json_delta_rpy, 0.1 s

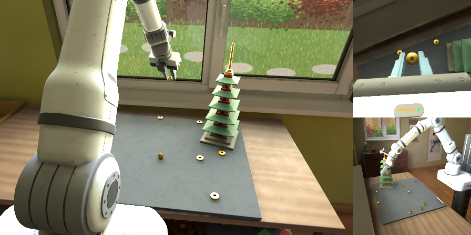R 738 -58 259, 51 -15 -85, -28 -96 0, 25. Base. Camera -159 -167 600, 86 7 -51, 10 -99 2

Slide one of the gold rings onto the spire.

{"arm": {"position": {"x": -5.2, "y": -14.9, "z": 17.1}, "grip": 0.18}}
